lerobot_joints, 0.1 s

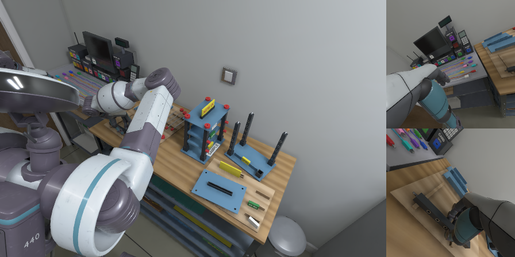R joints 128 -1 -117 97 72 -94 112, 646 139 37, -12 -31 -94, 95 -32 -1, 17, tips 22 39 154, 34 77 155, 9 77 155. L joints 57 103 -27 115 87 -53 24, 599 550 243, -1 0 -100, -100 0 1, 119, tips 21 14 152, 30 -130 154, 6 -130 154. Torso joints 433. Base. Camera -126 -452 890, 72 16 -67, 26 -96 5
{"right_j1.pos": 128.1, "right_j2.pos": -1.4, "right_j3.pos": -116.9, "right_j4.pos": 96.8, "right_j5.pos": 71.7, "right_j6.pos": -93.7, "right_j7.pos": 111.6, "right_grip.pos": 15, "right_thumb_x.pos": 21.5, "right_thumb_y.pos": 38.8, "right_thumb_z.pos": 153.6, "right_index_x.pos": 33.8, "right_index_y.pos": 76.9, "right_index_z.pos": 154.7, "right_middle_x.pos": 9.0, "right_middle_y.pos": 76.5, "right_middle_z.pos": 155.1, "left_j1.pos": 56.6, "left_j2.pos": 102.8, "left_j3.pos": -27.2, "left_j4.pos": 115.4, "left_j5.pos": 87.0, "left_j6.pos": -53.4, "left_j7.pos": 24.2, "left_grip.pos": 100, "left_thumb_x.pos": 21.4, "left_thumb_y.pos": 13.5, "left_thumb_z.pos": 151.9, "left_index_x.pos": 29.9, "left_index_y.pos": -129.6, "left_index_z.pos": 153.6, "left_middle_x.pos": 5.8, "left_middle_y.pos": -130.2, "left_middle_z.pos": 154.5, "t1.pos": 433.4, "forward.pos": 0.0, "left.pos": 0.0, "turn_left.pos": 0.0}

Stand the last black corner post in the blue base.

{"right_j1.pos": 128.1, "right_j2.pos": -1.4, "right_j3.pos": -116.9, "right_j4.pos": 96.8, "right_j5.pos": 71.7, "right_j6.pos": -93.7, "right_j7.pos": 111.6, "right_grip.pos": 1, "right_thumb_x.pos": 21.5, "right_thumb_y.pos": 42.9, "right_thumb_z.pos": 153.5, "right_index_x.pos": 33.8, "right_index_y.pos": 75.4, "right_index_z.pos": 154.8, "right_middle_x.pos": 9.1, "right_middle_y.pos": 74.0, "right_middle_z.pos": 154.2, "left_j1.pos": 56.6, "left_j2.pos": 102.8, "left_j3.pos": -27.2, "left_j4.pos": 115.4, "left_j5.pos": 87.0, "left_j6.pos": -53.4, "left_j7.pos": 24.2, "left_grip.pos": 100, "left_thumb_x.pos": 21.4, "left_thumb_y.pos": 13.5, "left_thumb_z.pos": 151.9, "left_index_x.pos": 29.9, "left_index_y.pos": -129.6, "left_index_z.pos": 153.6, "left_middle_x.pos": 5.7, "left_middle_y.pos": -130.1, "left_middle_z.pos": 154.5, "t1.pos": 433.4, "forward.pos": 0.1, "left.pos": 0.0, "turn_left.pos": 0.0}
